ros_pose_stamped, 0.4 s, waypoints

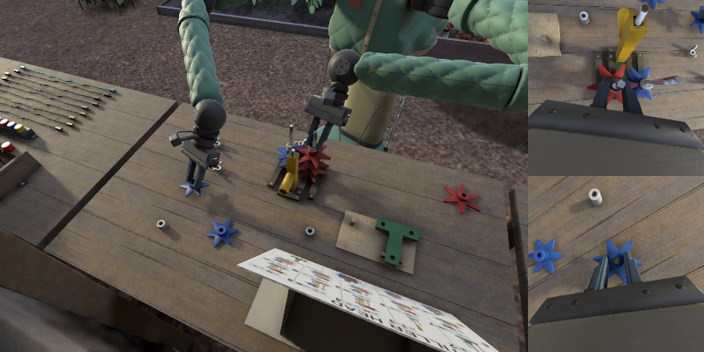R 1006 14 48, 56 4 -83, 7 -100 0, 27. L 710 229 131, 55 6 -83, 11 -99 0, 23. Camera 1178 544 698, -40 -47 -79, -71 70 -6
right_pose: {position: {x: 1.0060, y: 0.0145, z: 0.0477}, orientation: {x: -0.956, y: -0.033, z: -0.291, w: 0.010}}
right_gripper: {position: 0.0265}
left_pose: {position: {x: 0.7101, y: 0.2293, z: 0.1314}, orientation: {x: -0.955, y: -0.055, z: -0.291, w: 0.016}}
left_gripper: {position: 0.0226}

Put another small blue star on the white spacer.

right_pose: {position: {x: 0.9422, y: 0.0507, z: 0.1059}, orientation: {x: -0.950, y: -0.108, z: -0.292, w: 0.031}}
right_gripper: {position: 0.0012}
left_pose: {position: {x: 0.7093, y: 0.2297, z: 0.1288}, orientation: {x: -0.954, y: -0.063, z: -0.292, w: 0.018}}
left_gripper: {position: 0.0466}
